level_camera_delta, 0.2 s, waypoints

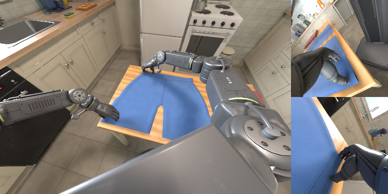R 23 513 599, 4 97 26, -96 -3 29, 60, tips 13 3 104, 18 75 106, 3 76 105, -10 77 102, -23 77 91. L -199 516 213, 0 100 0, -99 0 17, 60, tips 13 -4 104, 17 -76 105, 4 -76 105, -10 -76 102, -23 -77 91. Base. Head -22 55. Camera 537, 0 82 57, 100 0 0

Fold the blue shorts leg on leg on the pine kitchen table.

R501506502500500501501t500500500i500500500m500501500l500500500 L500505500500499500501t500501501i500500500m500500500r500500500l500498499 B500500500 E501500
